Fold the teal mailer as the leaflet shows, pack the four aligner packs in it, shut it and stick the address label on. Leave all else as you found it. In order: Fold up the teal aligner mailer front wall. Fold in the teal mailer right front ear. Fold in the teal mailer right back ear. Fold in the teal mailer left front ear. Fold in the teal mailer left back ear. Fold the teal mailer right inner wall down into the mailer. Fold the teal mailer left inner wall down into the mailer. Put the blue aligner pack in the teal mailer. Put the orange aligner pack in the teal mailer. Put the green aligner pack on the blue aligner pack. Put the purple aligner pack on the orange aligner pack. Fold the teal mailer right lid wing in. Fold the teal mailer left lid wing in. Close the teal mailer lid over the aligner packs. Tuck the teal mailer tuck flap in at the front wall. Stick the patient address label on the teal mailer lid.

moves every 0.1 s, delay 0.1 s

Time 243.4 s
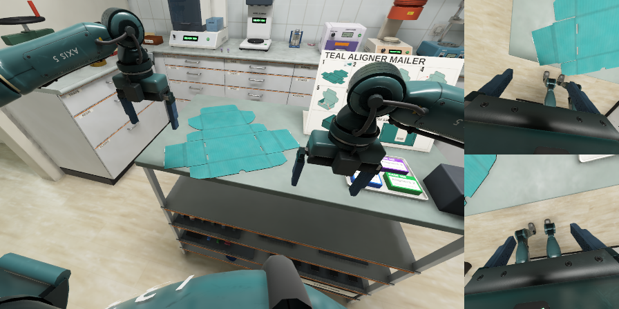C542 R552584311500600501597500476110e615540272 L450573356500600500597500477110e397535306 E513542

hold
R500497500 L500497500
R500491500e500491500 L500491500e500491500
R500485500e500484500 L500485500e500484500
R500485500e500484500 L500485500e500484500
R500492500e500491500 L500492500e500491500
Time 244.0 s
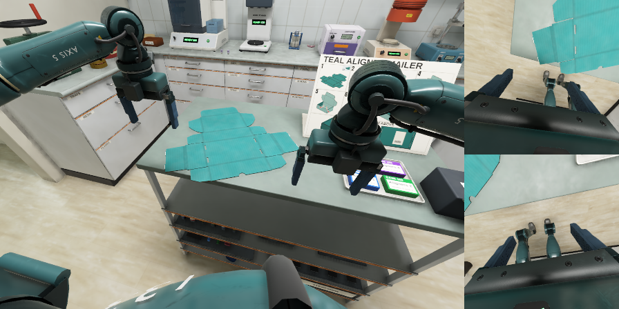C542 R552583312500600501597501476110e615541272 L450573356500600500597500477110e397535306 E513542

L500498500
hold
hold
hold
R516485493500510504500 L506485476498496493500
R530471485499521508500 L513471452495491485500
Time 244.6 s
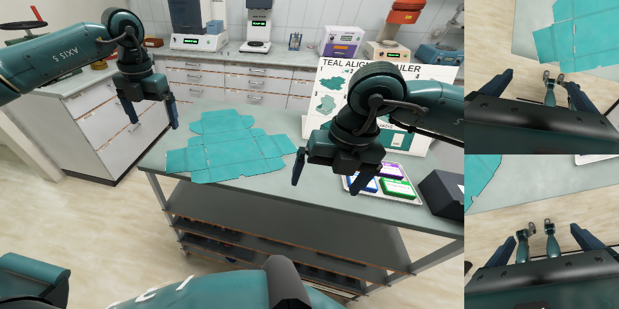C542 R552584311500600501597500476110e615540272 L450573356500600500597500477110e397535306 E513542

R531465474496526512500 L517465438492487482500
R523465468493528515500 L522467436488484481500
R510465470492528519500 L530468445486483478500
R497462475493527523500 L539465453486483474500e485499480
R486457481495527528500 L542460457484482472500
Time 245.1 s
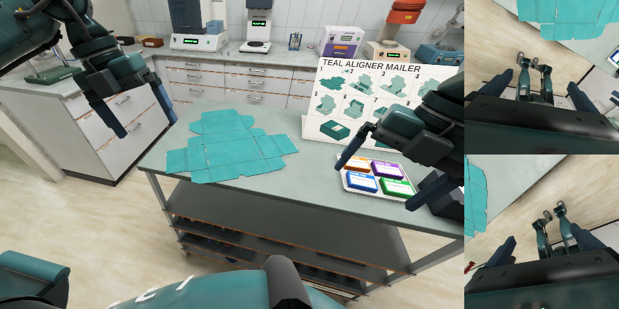C542 R564566298474597499573519435110e629537250 L460557327534593488594467504110e386535294 E513542

R480453486495527531500 L541456460481482471500
R477450491494525533500e509500465 L538452465477482472500
R476446494492523535500e506499469 L535448470472482473500
R478441497490521536500 L531445478468483474500
R481438500488520537500 L526443487465484474500
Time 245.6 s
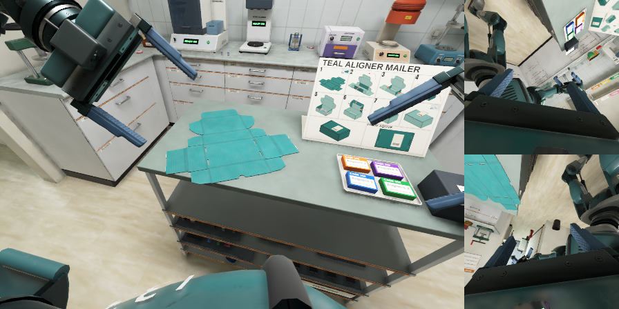C542 R554540291427567515516537409110e635538230 L481533307579558479559438551110e380535286 E513542

R484438504484518539500 L521441498462485475500
R486439508480515540500 L516440507459486475500
R492440514478513540500 L509442515457487476500
R499442518476512540500 L503445522456488477500e499500498
R508445522474511541500 L497449529455489477500e500498498
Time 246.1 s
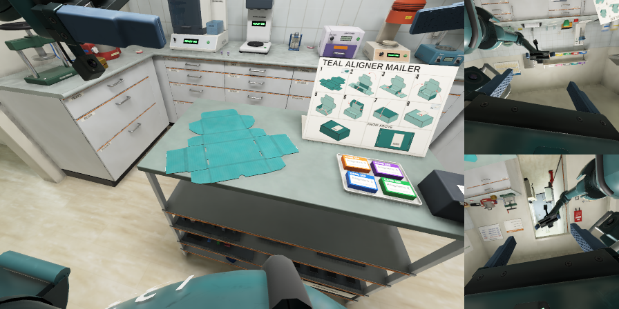C542 R546506294405511531469500405110e635539224 L491502306598502482518477596110e379536285 E513542

R517450525473510540500 L492455535454490477500e499499498
R525457530472510541500 L487462542453491476500e500500499
R531465533472510541500 L483470545453492477500
R537476534471509540500 L480480547453493477500
R540484534470509540500 L478489548454493477500
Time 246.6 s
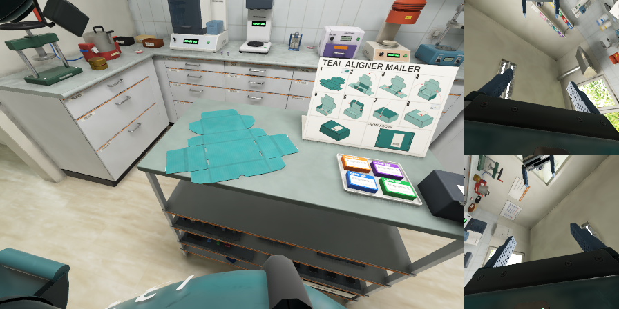C542 R557481307425463555480433428110e635538224 L487480326590461518508556583110e379536284 E513542

R542495534470509539500 L477500548455493478500
R544505533471509538500 L475509547455493478500
R544517530470510538500 L475520544455492477500
R542526527470511537500 L475528540456491478500
R538535522470511535500 L475535534457490479500
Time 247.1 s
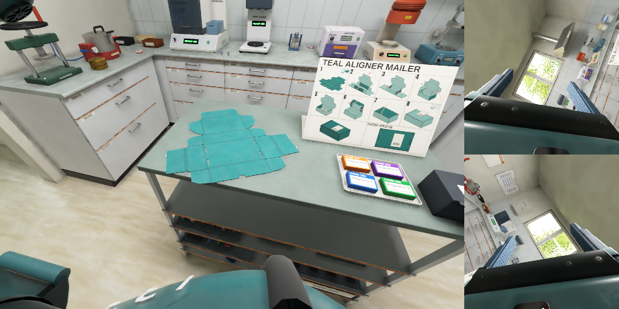C542 R580480324468461586535410473110e635534221 L474481351567464564535592516110e379537284 E513542

R535542516471512534500 L475540527459489480500
R531547509471513533500 L477547520460488481500
R527550503472513531500 L478550513461487483500
R522553497472514528500 L479552505462486484500e500497499
R518555490471514526500 L480553498462485485500e500496499
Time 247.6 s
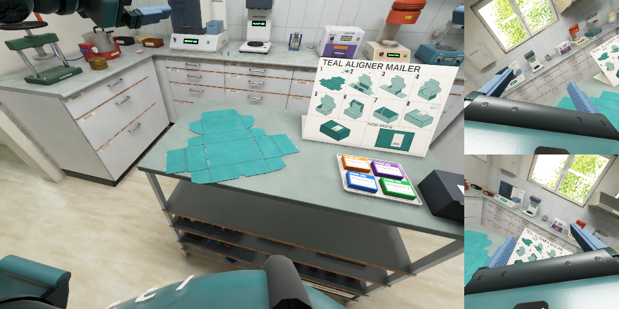C542 R598503332502503600583445500110e635534220 L462504365544506589568563462110e379537285 E513542

R513554483471515524500 L480552491463484488500
R510551477472515522500 L481550485465484490500
R507548472473515519500 L482547478467484492500
R504545467473515517500e499496500 L482544473469483494500
R502541463473515515500 L483539468470483496500
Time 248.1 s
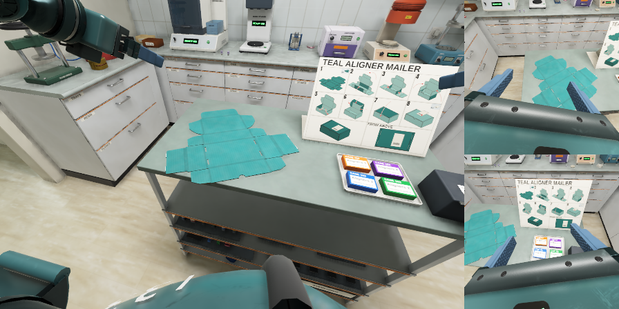C542 R605531322514556582599487492110e635533220 L451532358526557578590516459110e379536284 E513542

R500533464475513512500 L484532468473485498500
R500520476484508507500 L490519479483491500500
hold
hold
R500500501 L500500501500500500500
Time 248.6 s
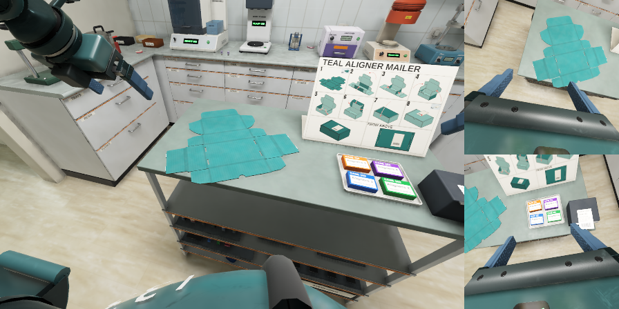C542 R605546307513582556597500476110e635533220 L445546346513582556597500476110e379536284 E513542

hold
hold
R500500500 B501502499
B502508498
B504516495
B506524493
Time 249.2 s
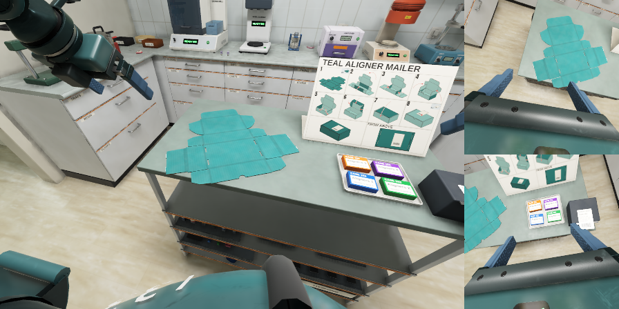C542 R605546308513582556597500477110e634533220 L445546346513582556597500476110e379536285 E513542

B507528492
B507529491
B507527492
B506522493
B504515495
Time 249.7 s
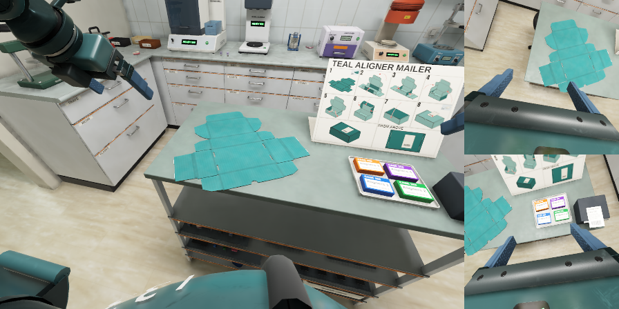C542 R605546308513582556597500477110e635533220 L445546346514582556597500476110e379536284 E513542

hold
hold
hold
hold
hold
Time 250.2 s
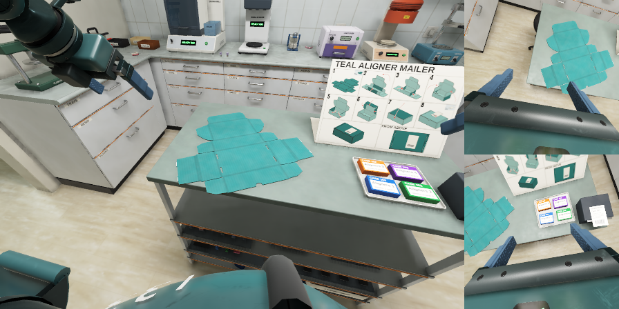C542 R605546308513582556597500477110e635533220 L445546346513582556597500476110e379536285 E513542

hold
hold
E499501
E485508
E460522
E437534
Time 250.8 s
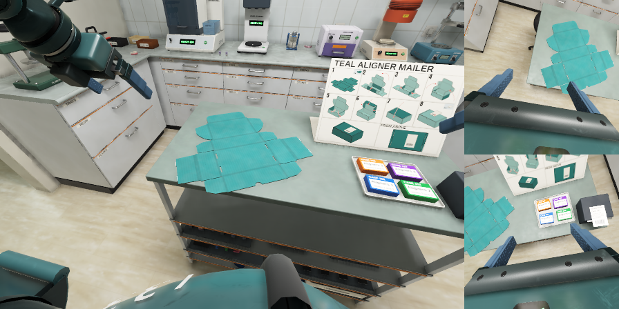C542 R604546309513582556598500478110e635532222 L443546346513582556597500478110e378536283 E512543

E432537
E449527
hold
hold
hold
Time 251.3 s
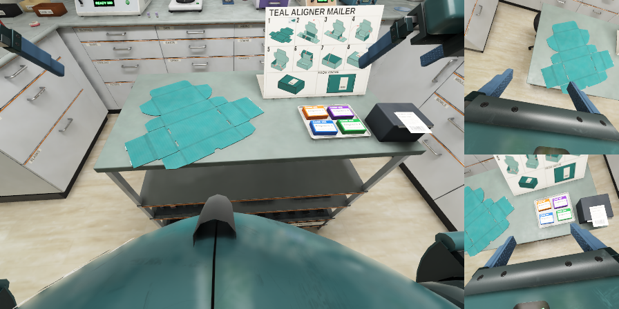C551 R577542336496582557600500506110e631529262 L412542326496582557600500506110e368533247 E496552

hold
hold
hold
R482513511498499501487 L508514507498501498486
R463527522496498503473 L517528513496503497473
R455533528495498503500 L520535517495504496500
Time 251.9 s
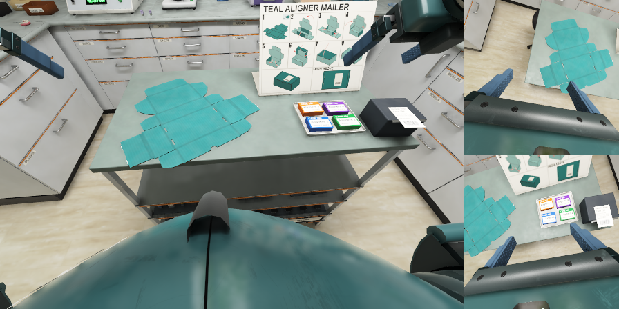C551 R570546341494583556600502509105e630529267 L413546327498583556600498506106e368533247 E495552

R456532526495499503470 L520534517495504496468
R456532525495498503500 L520532515496503496500
R456531526495498503475e473500537 L520532515496503496472
R456531526495498504500e470500535 L519533516495504496500
R455532526496498504479 L520533516495504496477
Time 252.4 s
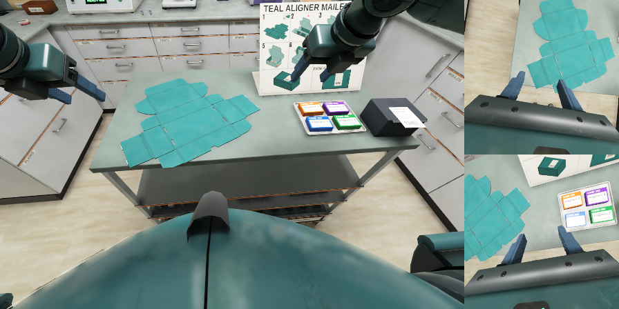C551 R546563356488588547599508511060e617527288 L425565335507588548600492500061e370537256 E495552

R456531526496498503500 L520532515496503497500
R456531526495498503482 L520532515496503497481
R456531526495498503500 L519533515495504496500
R456531526496499504482 L519532516495504496481e511509520
R456530526496499504500 L520532516496503496500e512508520
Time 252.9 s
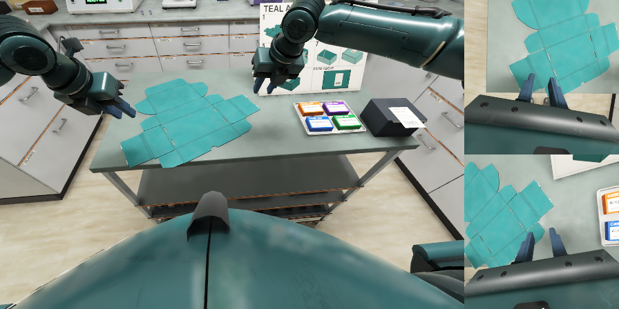C551 R523581370481591537598515514026e597533306 L435583344516591538599485494024e375543267 E495552

R456531527496498503485 L520532515496503496481
R456531527496498503500e447517516 L519535515496503496500
R458532525496498503492e445517512 L518537514496503496500
R469537518497499503500e458520505 L512537509497502498500
R482540511 L505535503499501499500
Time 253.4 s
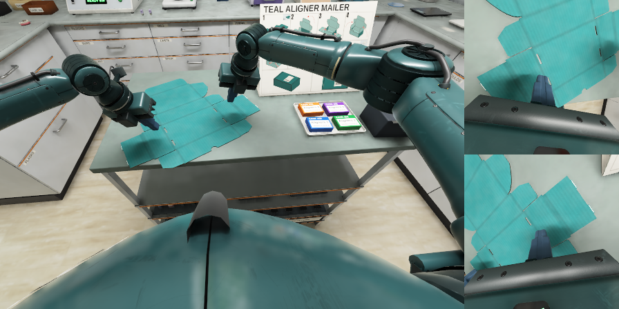C551 R500599384475592529596522515000e570542316 L446602352524592530597477491000e383549278 E495552

R493532506500500501500 L502526501
R498521502 L500517500
R500510500 L500508500
hold
hold
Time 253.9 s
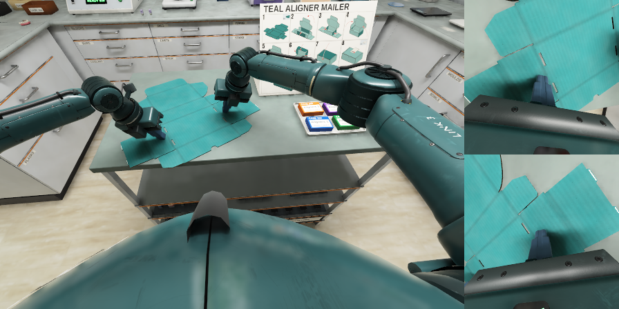C551 R497611386474592528596523515000e561550316 L446612353525592530597477490000e385554279 E495552

R500504500 L500504500
R502506498 L500506499
R508506489 L502506496
R515506478 L505506493
R522506467 L509506490
R526506460e546495491 L511506488
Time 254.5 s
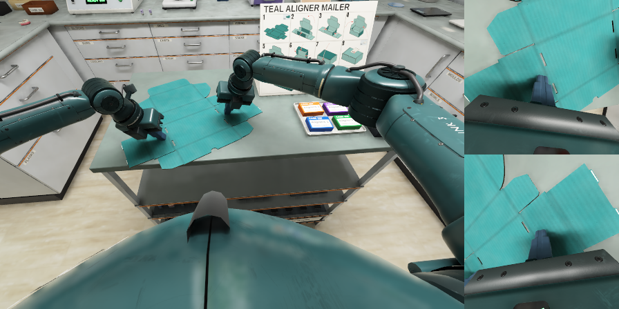C551 R500611382473592530596524515000e569550315 L447612352525592531597477490000e385555279 E495552

R527506455e545493489 L512506488
R526506453 L513506490
R525506452 L514506491
R525505453 L516506490
R523505458 L516506487
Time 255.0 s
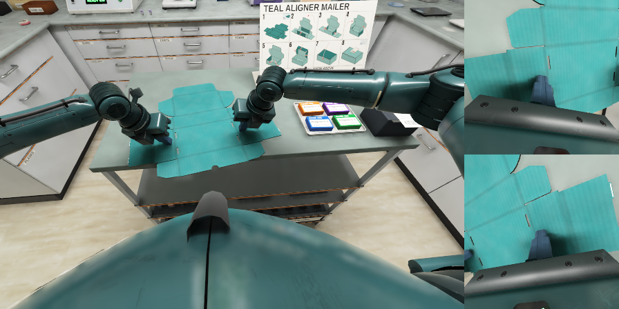C551 R512610359473591530596523515000e592547309 L453612346525592531597477490000e385555279 E495552

R520505465 L515506485
R516505474 L513506484
R514506480 L511506483
R509505489 L507506488
hold
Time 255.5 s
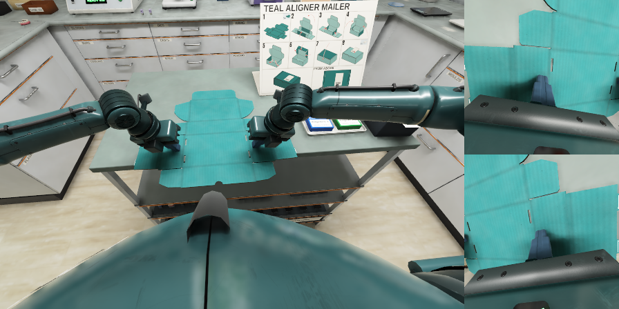C551 R521611343473592530596523515000e605547301 L461612339525592531597477490000e386556280 E495552

R502505498498500499500
hold
R502503498 L500503498497499499500
R501494497e499494501 L496490501494494495500
R500484496499500499500e500488501 L490477506490488490500
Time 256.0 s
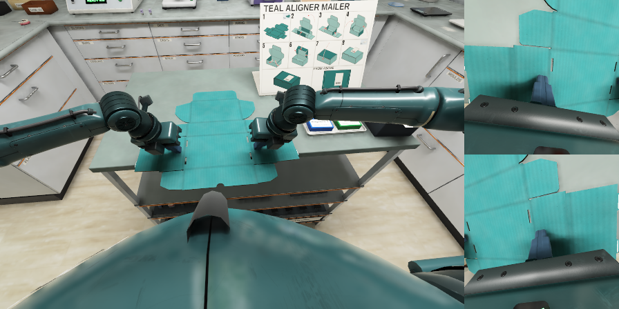C551 R522611342473592529596523515000e605547300 L461612338525592530597476491000e386556280 E495552

R494482492501500498500 L485477511487483485500
R489488486503500496500 L484487512485481482500
R485494482503500495500 L483493514484479482500
R485497481503500496500 L483493514484479482500
R485499480504500496500 L483494514484479482500
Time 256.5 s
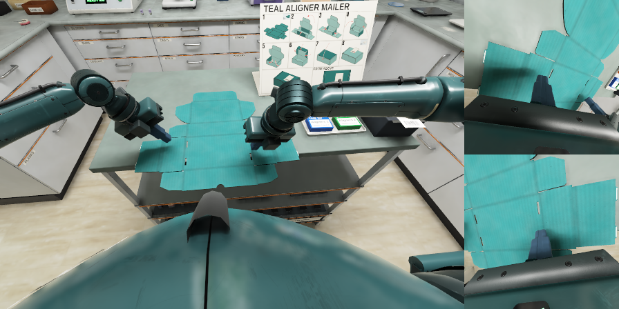C551 R518605336478593531597518516000e602543303 L454604344543589518584454528000e383555276 E495552

R485499480504500495500 L483494515484479482500
R484499481503500495500 L484495515484480482500
R485500481503500496500 L486496515484480482500e501503501
R485500480503500496500e474497512 L490498516483480483500
R485500480503500495500 L492500517481480483500
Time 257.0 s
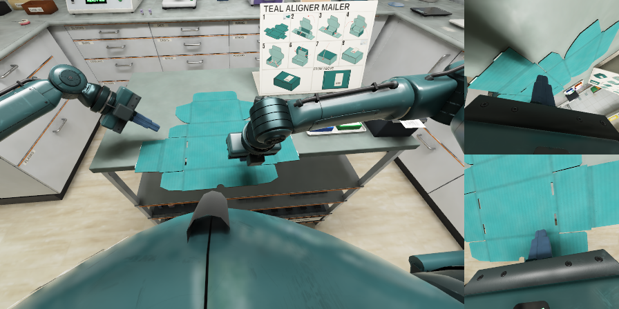C551 R509604325486592537598509516000e591543309 L445601352565575513547447571000e383558275 E495552

R486502482503500496500 L495503516480482483500
R487505484502500496500 L497504516480482484500
R491508488501500497500 L499505517480482484500
R495510494501500499500 L499506518480483484500
R498513498 L500506518479483484500
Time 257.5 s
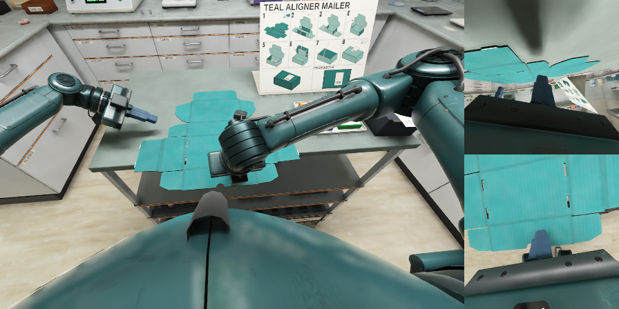C551 R502605316493591541599500517000e577543314 L443601361581557515503472596000e388562279 E495552

R500515499 L501507517480484485500
R500515500 L504507511488490491500
R500514500 L509507505
R500515500 L512508503500499500500e505501503
R500514501 L513508503
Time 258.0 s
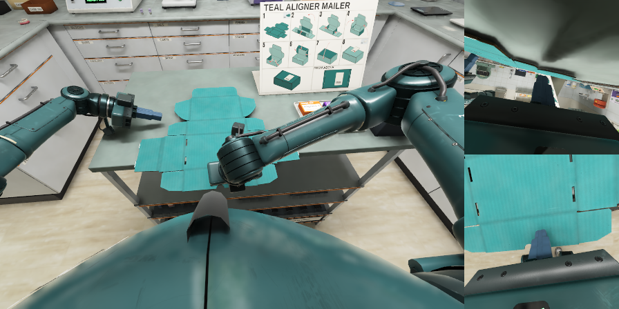C551 R501613316493591542599500516000e575548314 L445605368588544519478500598000e395567284 E495552

R500509501 L521507505
L530508506
L531505506
L527504506
L524503506
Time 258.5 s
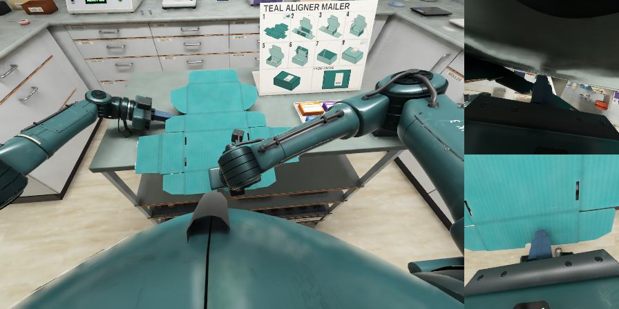C551 R501617316493591542599500517000e575551314 L458609371588544520478500598000e401570288 E495552

R500499501 L520502505
R500493500 L511501503
R498486500501500500500 L504500501
R491478505504499501500
R482473514507498504500e492483504
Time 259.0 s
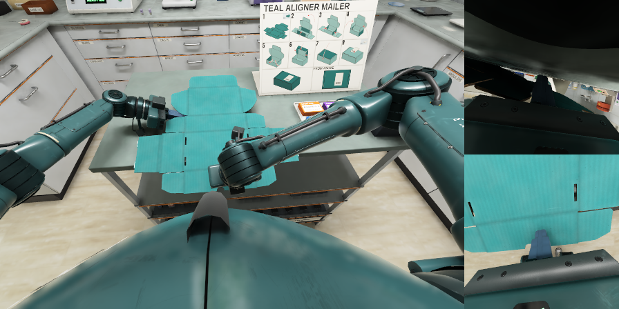C551 R501614316493590542599500516000e575549314 L465610372588544520478500598000e404571289 E495552

R470479526512497507500
R459489536516496509500
R455493540518495509500 L499500500
R457494539518495509500e476506501
R465501532514496508500e481508500
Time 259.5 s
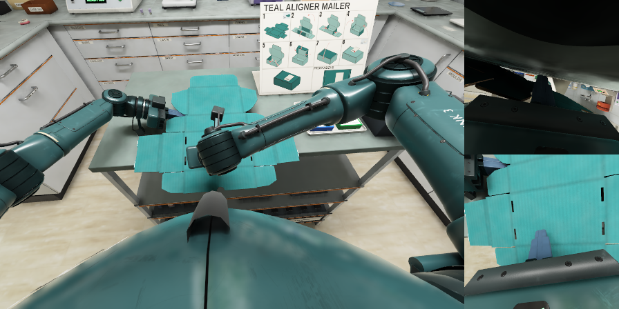C551 R484604331480576561597507523000e566546316 L465610372588544520478500598000e404570289 E495552

R474510523510497506500e486513499
R487516511506498504500e491515498
R496518503e496512498
R500517499
R500516497
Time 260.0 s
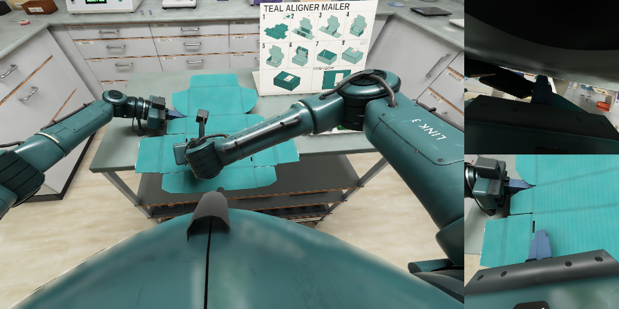C551 R473608342470563572595511529000e559552316 L465610372588544520478500598000e404571289 E495552

R501515498
hold
R503512499
hold
L501497502
R502513499 L503494501500501498500
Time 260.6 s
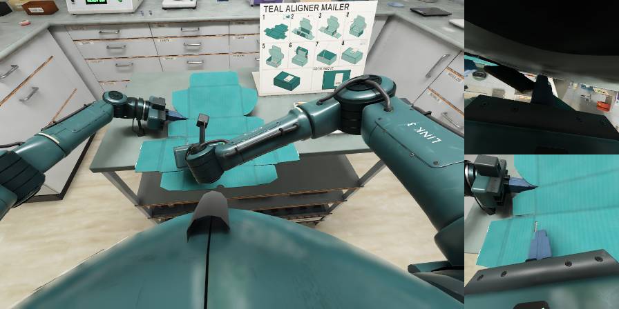C551 R472610342469561573595512530000e559554316 L465611372588544520478500598000e404571289 E495552

R503514498 L505488499501503495500
R503514498 L505479493503506485500
L504471486504508477500
L502471479503506479500
L501474475501504487500
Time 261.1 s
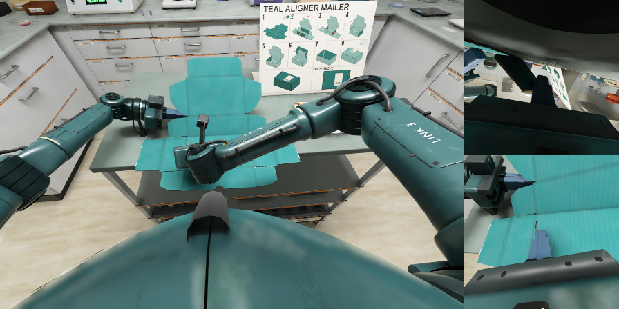C551 R472610342469560573595512530000e559554316 L467603368596526514486500599000e405574288 E495552

L501480471500502493500
L503488468
L503495467
L504500468
L503502476
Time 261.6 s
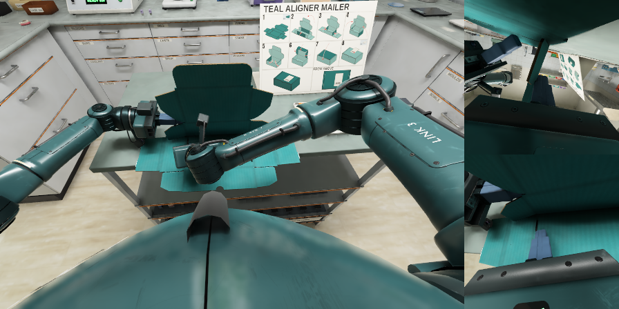C551 R472609342469560574595512530000e559554316 L468595353598514512488500599000e394578275 E495552

L504502485
L503501490
L502500496
L501497513
L499494531
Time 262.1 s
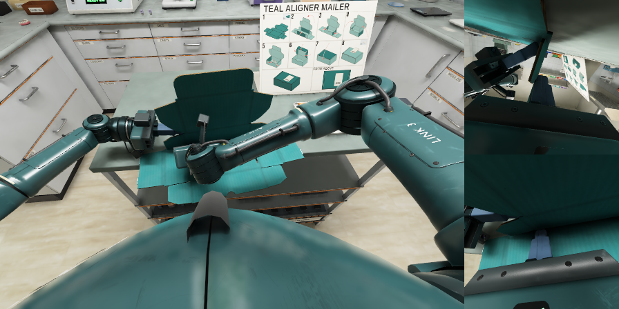C551 R472610342469561573595512530000e559554316 L468597345598514511489500599000e390579269 E495552

L499497542
L497504543500500501500
L489513538499498505500
L478518531498496510500
L460515514498495511500
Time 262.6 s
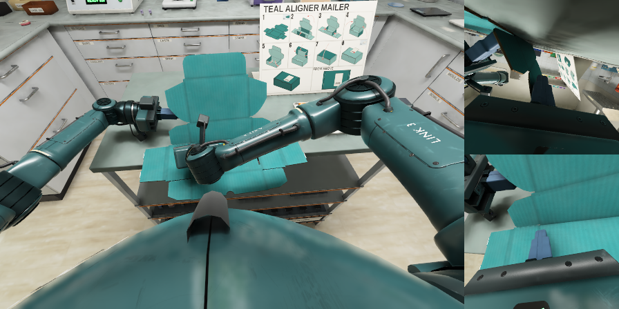C551 R472610342469561573595512530000e559554316 L466597364598516511489500599000e402577285 E495552

L449504498500496510500
L454499484507501511500e468487480
R503512499 L471498476515508513500
R503499499 L485499473520513514500
R505486497496500498500 L496500474521515514500
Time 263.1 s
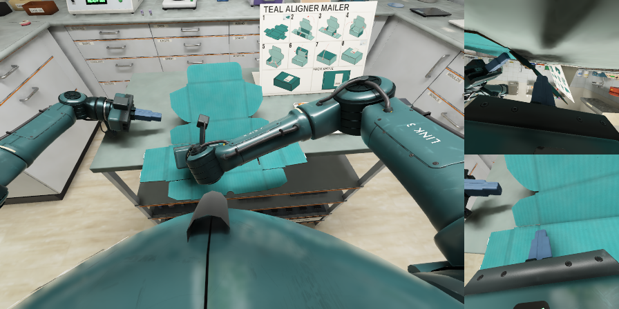C551 R472610342469561573595512530000e559554316 L445600361593535514490486599000e392570280 E495552

R512477489496501498500e510481503 L502500475521516513500
R522479477494502497500e513481502 L506499476522517513500
R528487471493503496500e517487501 L512500480522517513500
R531493469493503496500e517494499 L518502485521517512500
R531496467493503496500e517496499 L526504490520518511500
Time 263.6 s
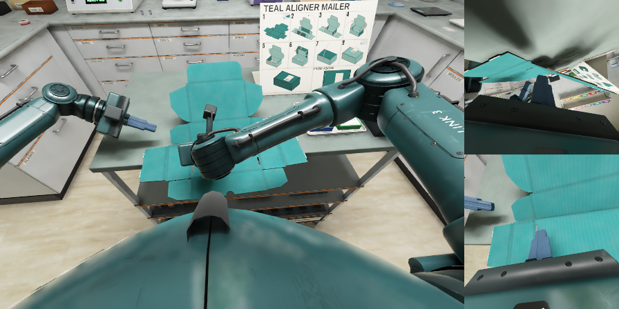C551 R481601333474569568596510527000e565546316 L446599348584554506526450582000e384567272 E495552

R531496467492503496500e514495498 L531505493521518511500
R529501466492503495500e511498499 L534505495521518511500
R526508464492503494500e504506499 L535506495521518511500
R521518463491503494500e496512499 L539507497521518510500
R515524466491504494500 L544509499520518507500
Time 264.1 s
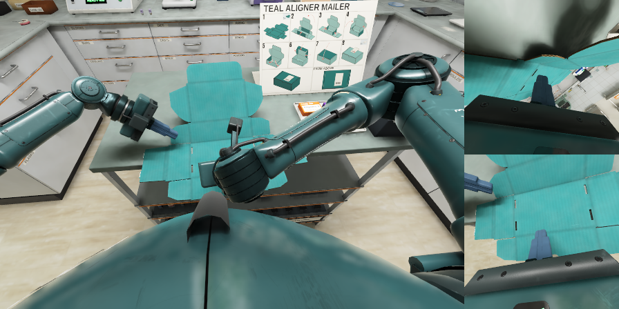C551 R496601314483579558598506521000e571546315 L463602344573569503561433543000e387567276 E495552

R511528474493503494500 L549512501517516504500
R507528485495502496500 L547516503513513501500e525509518
R503526496497501498500 L530518502508507500500
R501523503 L512518501503503500500
R500517505 L501517500
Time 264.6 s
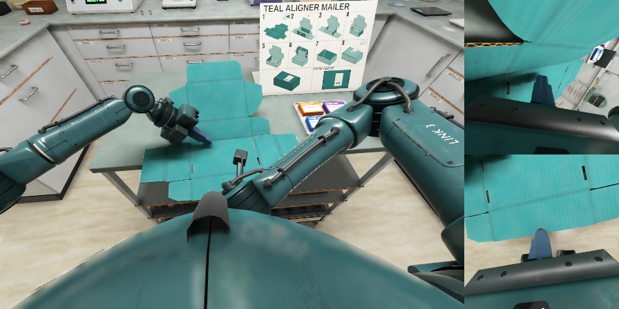C551 R501615303492586550599500516000e568555314 L486609344569572505572431506000e398571285 E495552

R500512505 L499515500
R500508503 L499514499
R500505502
hold
hold
